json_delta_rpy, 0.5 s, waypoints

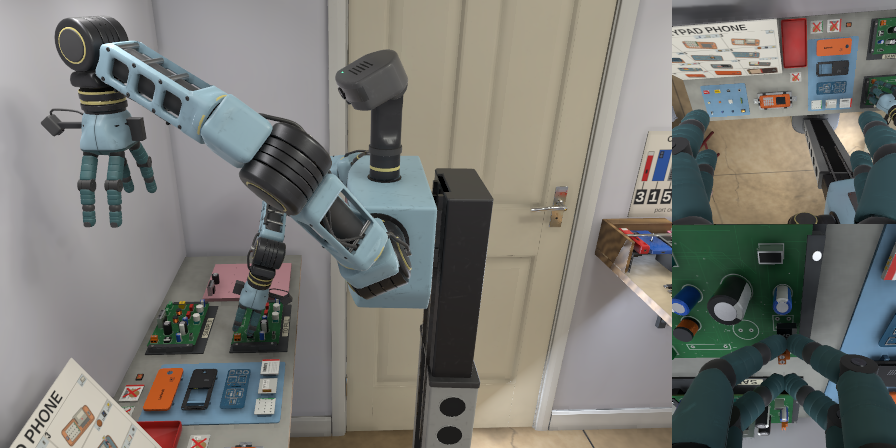R 390 -75 46, 34 3 -94, -8 100 0, 0, tips 18 -5 131, 19 10 131, -19 6 131, -19 -6 131. L 454 297 534, 0 0 -100, 0 -100 0, 112, tips 19 66 131, 19 -66 131, -19 -66 131, -19 66 131. Base. Camera 103 998 813, 4 -91 -41, -100 -5 0

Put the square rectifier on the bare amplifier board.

{"right": {"position": {"x": -0.3, "y": -3.3, "z": -1.9}, "rotation": {"roll": 1.3, "pitch": -0.4, "yaw": 0.0}, "thumb": {"thumb_x": 0.0, "thumb_y": 5.3, "thumb_z": -2.3}, "index": {"index_x": 0.0, "index_y": -8.8, "index_z": -3.9}, "middle": {"middle_x": 0.0, "middle_y": -7.5, "middle_z": -3.3}, "ring": {"ring_x": 0.0, "ring_y": 7.5, "ring_z": -3.3}}, "left": {"position": {"x": -0.1, "y": 0.1, "z": 0.0}}, "base": {"forward": 0.3, "left": 0.0, "turn_left": 0.0}}
